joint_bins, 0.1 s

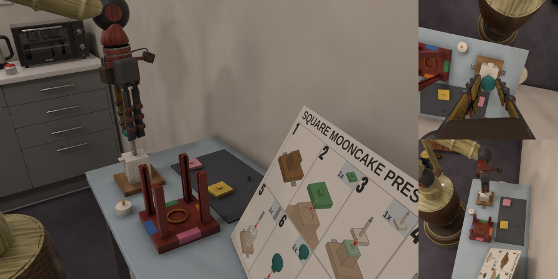R joints -8 -15 21 106 0 68 161, 435 56 155, 0 -1 -100, -45 89 0, 36. Torso joints 63. Camera 422 -817 486, 22 89 -41, 96 -27 -7

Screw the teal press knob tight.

128 128 128 128 129 128 130 54 128
